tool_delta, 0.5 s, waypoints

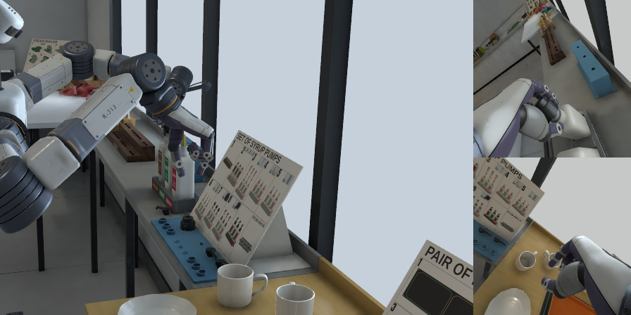R -78 346 1233, 0 100 1, 93 0 37, 11, tips 15 28 124, 15 65 125, 7 43 74, -10 40 66, -22 39 59. L -199 456 2053, 1 100 7, 48 5 -87, 30, tips 15 -23 125, 24 -68 125, 6 -68 125, -10 -40 62, -21 -40 57. Base. Camera 659, 1 25 97, 100 -4 0

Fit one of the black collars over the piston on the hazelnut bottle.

R501502500500500500501t500499500i500500500m500500500l500500500 L502499501500500500499t500498499i500500500m500497502r500500506l500500502 B500500500
